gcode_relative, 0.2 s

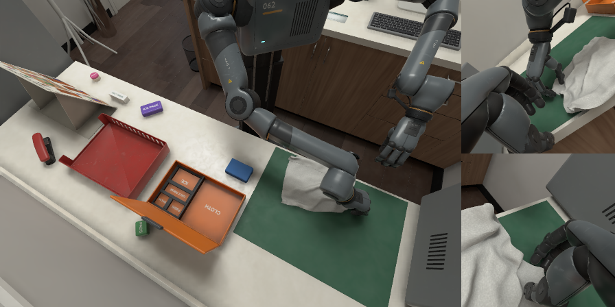R 641 100 17, 1 0 -100, 37 93 1, 27, tips 17 25 123, 26 69 124, 6 68 124, -14 68 121. L 531 230 124, 14 -12 -98, -74 65 -18, 36, tips 17 -20 123, 26 -73 124, 6 -73 125, -15 -73 121. Base. Camera 747 -298 800, -45 5 -89, 22 97 -5

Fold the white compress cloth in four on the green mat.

T1 G91 G1 X-0.9 Y-2.1 Z0.0 A0.0 B0.0 C0.0 S27.7
T1 M100 (thumb) -0.7 -1.3 -0.2
T1 M100 (index) -0.3 -3.8 0.0
T1 M100 (middle) 0.0 -3.1 -0.1
T1 M100 (ring) 0.1 -2.3 0.0
T2 G91 G1 X0.0 Y0.0 Z0.0 A0.0 B0.0 C0.0 S36.2
